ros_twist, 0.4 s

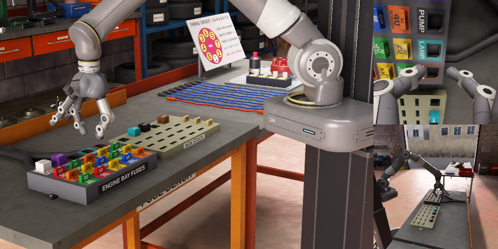R 474 -455 75, 2 -3 -100, 38 -93 4, 37, tips 0 -31 176, 30 122 160, 0 29 178, -30 122 159. Base. Camera 1146 989 563, -55 -79 -29, -82 58 -2

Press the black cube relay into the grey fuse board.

twist: {linear: {x: -0.215, y: -0.096, z: 0.000}, angular: {x: 0.00, y: 0.00, z: 0.00}}
gripper: {position: 0.037}
thumb: {thumb_x: 0.000, thumb_y: 0.000, thumb_z: 0.000}
index: {index_x: 0.000, index_y: 0.004, index_z: -0.001}
middle: {middle_x: 0.000, middle_y: 0.000, middle_z: 0.000}
ring: {ring_x: 0.000, ring_y: 0.003, ring_z: -0.002}
cmd_vel: {linear: {x: 0.000, y: 0.000}, angular: {z: 0.000}}
